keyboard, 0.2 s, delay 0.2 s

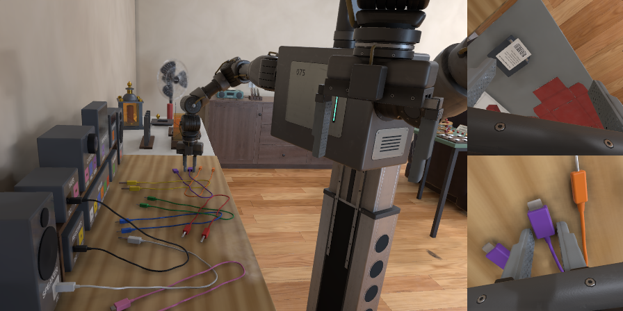R -162 520 1453, 1 100 0, 100 -1 -5, 28. L 170 120 413, 0 100 0, 77 0 -64, 110. Base. Camera 534, 2 29 96, 100 -6 0

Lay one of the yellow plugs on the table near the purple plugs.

R> a1 r27 s5 z6
